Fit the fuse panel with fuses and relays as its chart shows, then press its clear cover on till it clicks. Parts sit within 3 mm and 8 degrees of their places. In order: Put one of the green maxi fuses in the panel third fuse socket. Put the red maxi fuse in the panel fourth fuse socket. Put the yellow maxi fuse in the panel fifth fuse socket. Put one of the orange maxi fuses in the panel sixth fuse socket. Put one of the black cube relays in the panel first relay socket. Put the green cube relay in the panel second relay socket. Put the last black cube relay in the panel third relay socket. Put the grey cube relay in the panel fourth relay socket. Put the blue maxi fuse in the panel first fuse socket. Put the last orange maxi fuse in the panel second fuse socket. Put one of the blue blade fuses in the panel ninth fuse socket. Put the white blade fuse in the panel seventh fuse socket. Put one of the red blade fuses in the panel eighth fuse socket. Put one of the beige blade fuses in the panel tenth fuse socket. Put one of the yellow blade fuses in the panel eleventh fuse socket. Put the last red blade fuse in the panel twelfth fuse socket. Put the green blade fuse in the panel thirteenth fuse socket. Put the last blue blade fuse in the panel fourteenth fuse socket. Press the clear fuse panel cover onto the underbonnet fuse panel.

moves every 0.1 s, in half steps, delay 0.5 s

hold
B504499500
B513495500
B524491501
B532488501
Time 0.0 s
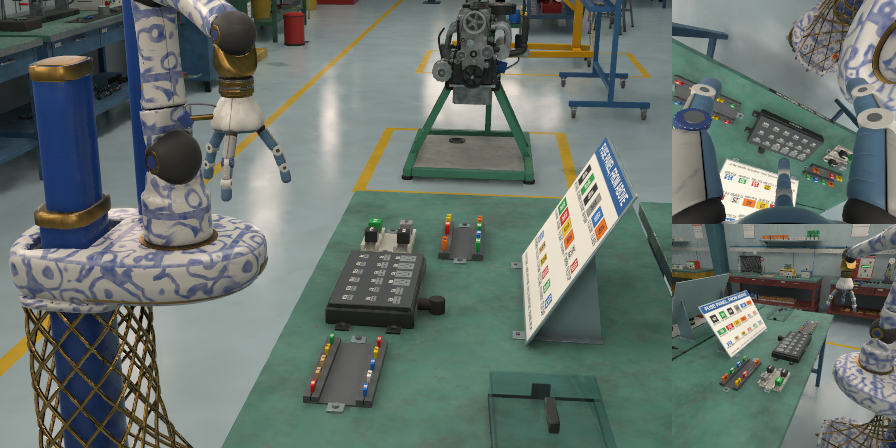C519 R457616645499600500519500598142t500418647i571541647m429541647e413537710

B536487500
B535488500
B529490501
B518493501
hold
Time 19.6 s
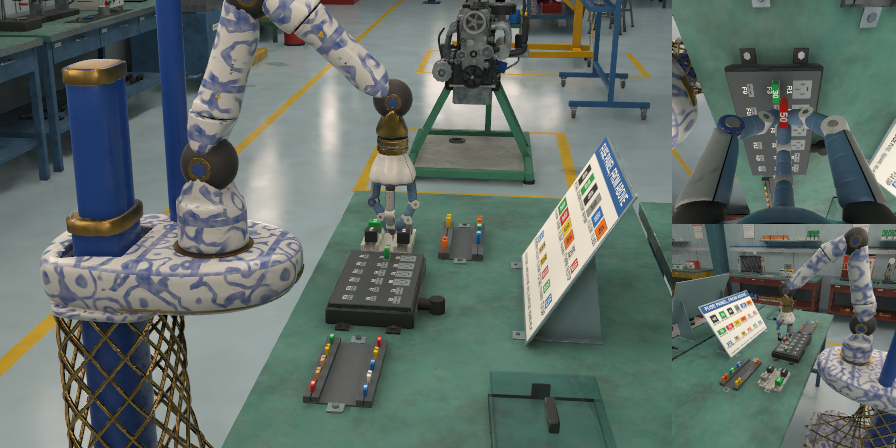C519 R524653685500600501576500435006t500488645i510506645m491505644e461540690

R500506500
hold
hold
hold
hold
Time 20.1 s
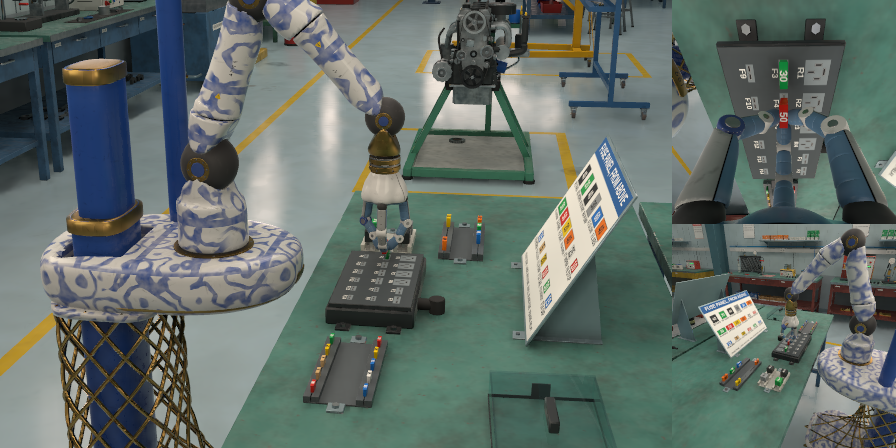C519 R522660682500600500576500435006t500488645i510506645m491505644e463541689

R498506498
R497510495
R497512493
R499512496
R500510498
R500508500t500509495m510496495
R500506500
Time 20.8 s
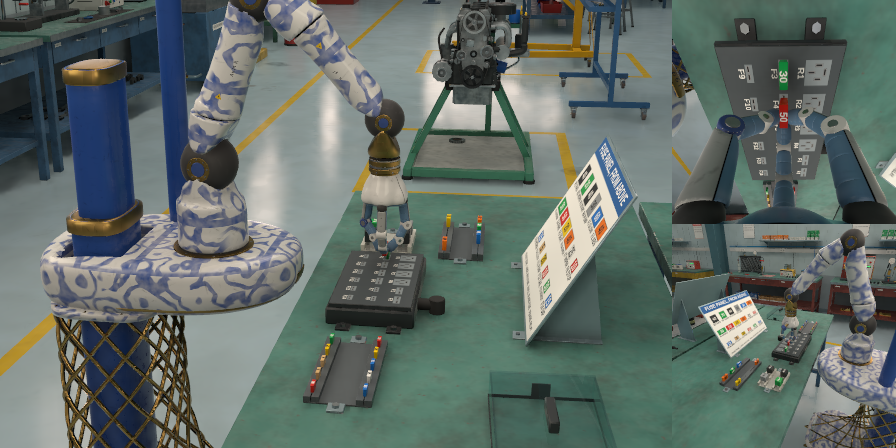C519 R521661681500600500576500435006t500488645i510506645m491505644e464542688

hold
hold
R500508502t500511493i486489490m513493492
R500516502t500519488i477485482m522488484
R502520502t500520486i476484479m524487481
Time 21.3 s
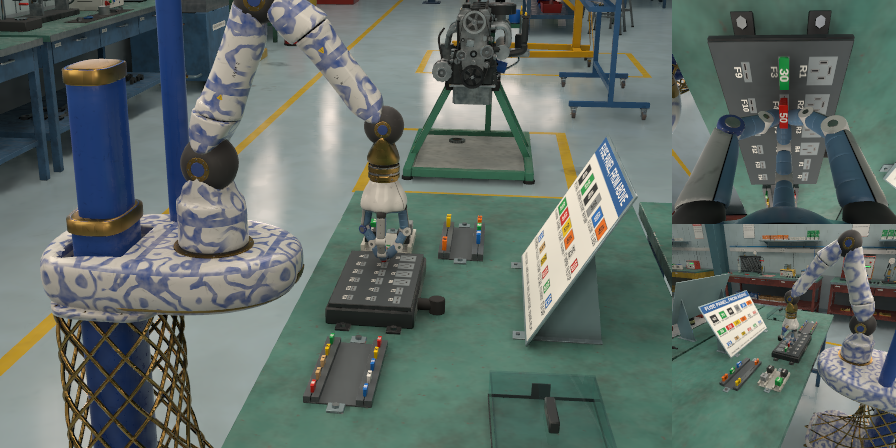C519 R521663681500600500576500435006t500489645i510506644m491506644e466542688

R500522502t500520487i476483479
R499520504i476483480
Ri475485480m524485481
Rt500519488
hold
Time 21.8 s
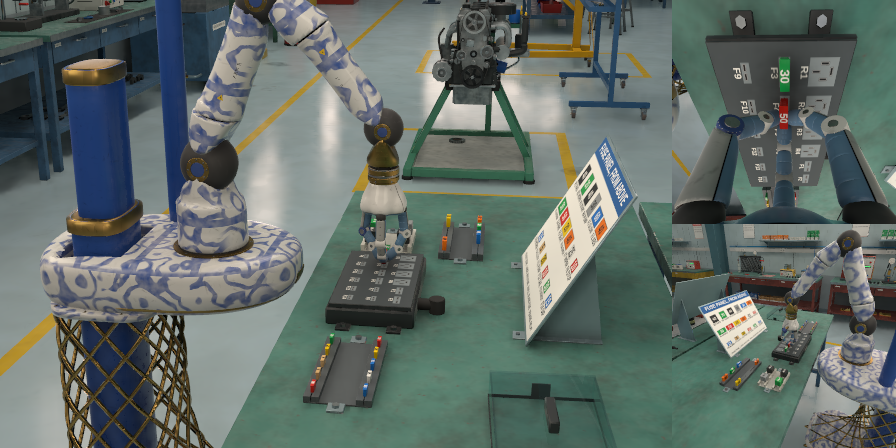C519 R521665681500600500576500435005t500490644i509506644m492506643e467543687

Rt500514492i481488487m519489487
R500504502t500505497i493495496m507496496
R500500502t500499500i500500501m500500501
R500498502t500499500i501500500m499500500
R500496502t500499500i501500500m499500500
R500486502i500500499m500500499
R501472504
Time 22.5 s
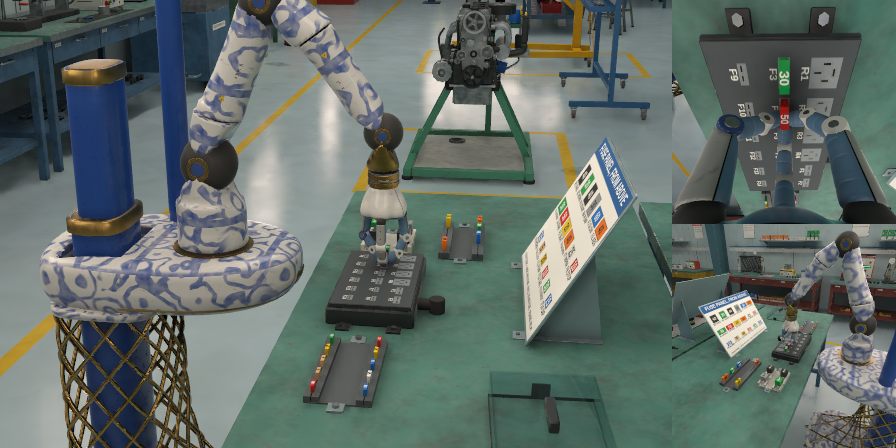C519 R521666681500600500576500435005t500490643i509507643m492506643e468543687

R507458514
R514452528i500499499m500500499
R527460553t500497501i503501501m497501501
R540474577t500494503i506502503m494502503
R548488589t500498501i501499501m499500501e533510507
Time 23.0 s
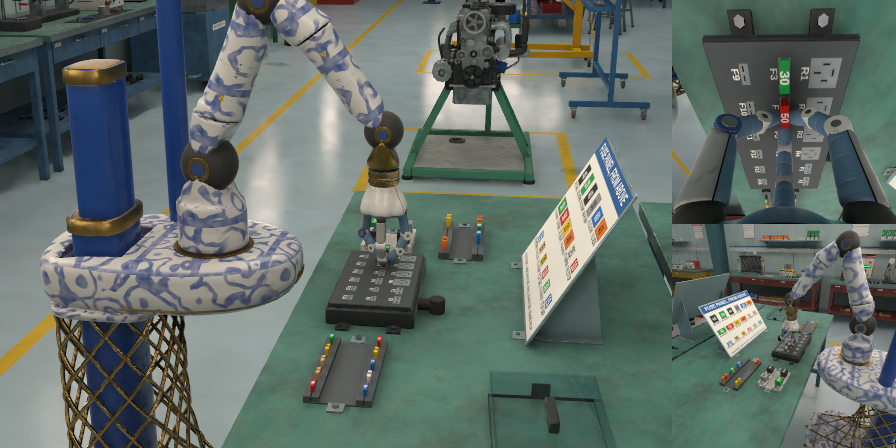C519 R521664681500600500576500435010t500488644i511508644m489507644e465542688

R549498591t500498502i502500502m498501502e541516507
R550502589t500502499i498498499m502499499e546518514
R547504592t500499501i502501501m499501501
R547506592i501501501
R547508591t500498501
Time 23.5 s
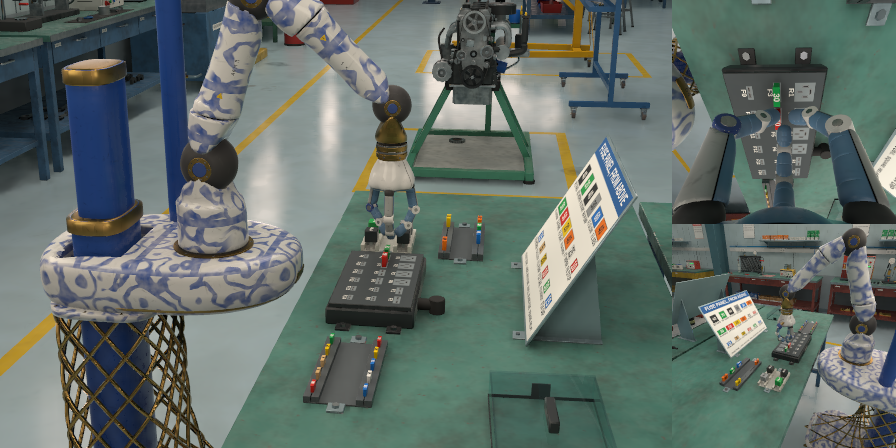C519 R528654694500600499576500435016t500484646i514509645m486508645e466542692

R548510589502500498500m499500501
R548512589
R548512589
R547512591
R548512589
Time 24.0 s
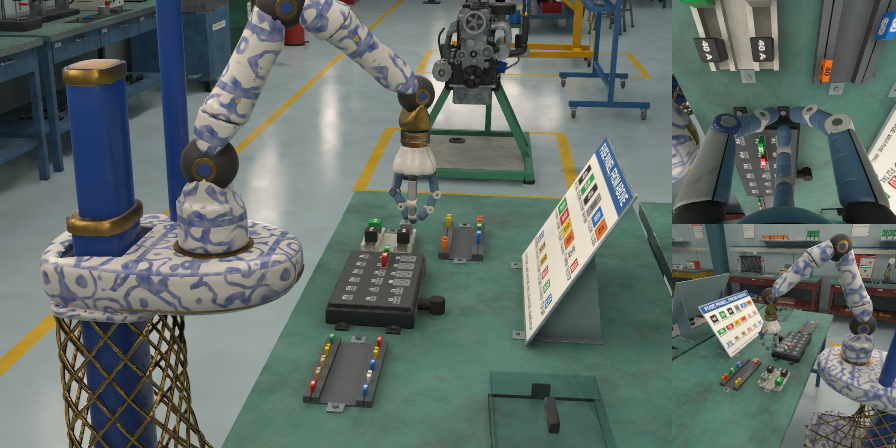C519 R541655718500600499576500435018t500483646i515509646m486509646e479548698

R547514584
R539516572
R530518558
R518518537
R510518519
